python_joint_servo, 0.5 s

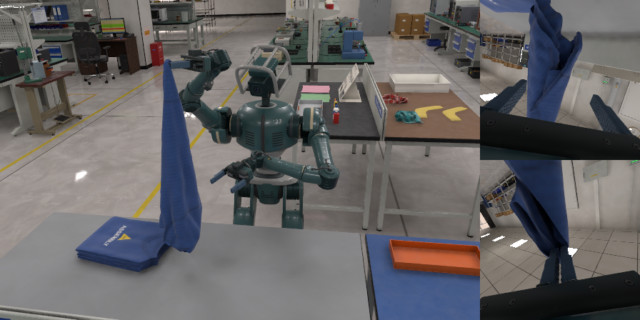R joints 128 14 -75 56 17 -90 52, 598 -232 1620, 78 -62 8, 62 79 1, 5. L joints 68 15 -82 118 -1 -69 73, 468 -120 1117, 80 -56 -20, 57 82 0, 110. Torso joints 445. Base. Camera 1876 243 1875, -89 -18 -41, -18 98 -4
right.servo_j([2.235, 0.241, -1.317, 0.981, 0.302, -1.569, 0.913])
right.gripper.move(0.005)
left.servo_j([1.179, 0.263, -1.433, 2.065, -0.014, -1.198, 1.267])
left.gripper.move(0.110)
torso.move(0.445)
base.move(0.000, 0.000, 0.000)

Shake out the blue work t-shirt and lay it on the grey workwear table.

right.servo_j([2.235, 0.242, -1.318, 0.982, 0.301, -1.569, 0.913])
right.gripper.move(0.007)
left.servo_j([1.161, 0.188, -1.435, 1.976, -0.086, -1.243, 1.288])
left.gripper.move(0.081)
